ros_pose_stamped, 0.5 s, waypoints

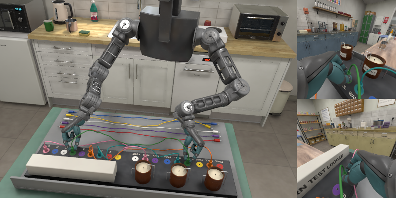R 766 -245 80, 54 30 -78, 52 -86 3, 1, tips 16 36 124, 16 58 125, 7 45 62, -10 43 56. L 663 265 77, 60 -16 -78, -33 -94 -7, 0, tips 19 -37 124, 16 -59 125, 6 -45 63, -10 -44 55. Base. Camera 1387 269 899, -78 -21 -59, -28 96 3
right_pose: {position: {x: 0.7664, y: -0.2454, z: 0.0803}, orientation: {x: -0.909, y: -0.258, z: -0.319, w: 0.075}}
right_gripper: {position: 0.0012}
right_thumb: {thumb_x: 0.0158, thumb_y: 0.0355, thumb_z: 0.1239}
right_index: {index_x: 0.0159, index_y: 0.0580, index_z: 0.1250}
right_middle: {middle_x: 0.0068, middle_y: 0.0455, middle_z: 0.0623}
right_ring: {ring_x: -0.0099, ring_y: 0.0428, ring_z: 0.0558}
left_pose: {position: {x: 0.6633, y: 0.2654, z: 0.0770}, orientation: {x: 0.928, y: -0.172, z: 0.330, w: 0.023}}
left_gripper: {position: 0.0000}
left_thumb: {thumb_x: 0.0189, thumb_y: -0.0368, thumb_z: 0.1238}
left_index: {index_x: 0.0157, index_y: -0.0586, index_z: 0.1251}
left_middle: {middle_x: 0.0063, middle_y: -0.0448, middle_z: 0.0626}
left_ring: {ring_x: -0.0099, ring_y: -0.0435, ring_z: 0.0554}
base: {forward: 0.0000, left: 0.0000, turn_left: 0.000}

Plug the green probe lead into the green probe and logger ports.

right_pose: {position: {x: 0.7614, y: -0.2455, z: 0.0669}, orientation: {x: -0.910, y: -0.257, z: -0.316, w: 0.076}}
right_gripper: {position: 0.0003}
right_thumb: {thumb_x: 0.0177, thumb_y: 0.0614, thumb_z: 0.1130}
right_index: {index_x: 0.0208, index_y: 0.0331, index_z: 0.1131}
right_middle: {middle_x: 0.0068, middle_y: 0.0447, middle_z: 0.0631}
right_ring: {ring_x: -0.0099, ring_y: 0.0425, ring_z: 0.0554}
left_pose: {position: {x: 0.6589, y: 0.2648, z: 0.0653}, orientation: {x: 0.929, y: -0.172, z: 0.327, w: 0.023}}
left_gripper: {position: 0.0002}
left_thumb: {thumb_x: 0.0184, thumb_y: -0.0613, thumb_z: 0.1129}
left_index: {index_x: 0.0206, index_y: -0.0327, index_z: 0.1132}
left_middle: {middle_x: 0.0063, middle_y: -0.0448, middle_z: 0.0629}
left_ring: {ring_x: -0.0099, ring_y: -0.0436, ring_z: 0.0555}
base: {forward: -0.0001, left: 0.0000, turn_left: 0.000}
